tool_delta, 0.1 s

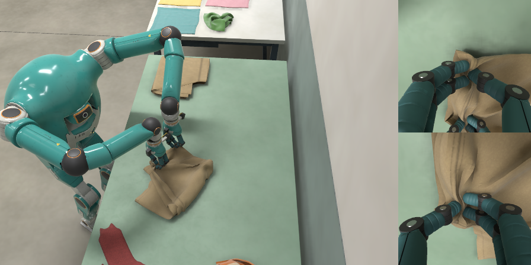R -203 1253 918, 0 100 0, 79 0 -62, 1, tips 0 -13 142, 12 6 144, -12 4 145. L -141 1246 1018, 0 100 1, 80 1 -61, 0, tips 0 13 143, 12 -2 144, -12 0 142. Base. Camera 2099, -2 75 66, 100 3 0

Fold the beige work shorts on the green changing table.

R500504488500500500499t500522488i500483491m500480489 L500504490t500477487i500517491m500513493
